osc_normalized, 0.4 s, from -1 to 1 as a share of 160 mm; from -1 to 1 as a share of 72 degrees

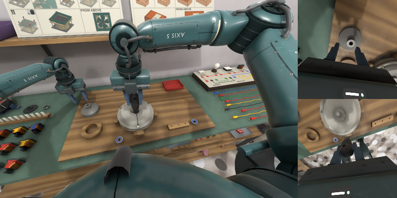R 373 -22 251, 1 0 -100, -13 -99 0, 33. L 584 273 119, 1 0 -100, 9 -100 0, 50. Base. Camera 109 -18 517, 70 -16 -70, -22 -98 0

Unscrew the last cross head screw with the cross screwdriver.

[-0.005, 0.003, 0.002, 0.002, 0.000, -0.680, 0.57, 0.000, 0.000, 0.000, 0.000, 0.000, 0.000, 0.09, 0.000, 0.000, 0.000]
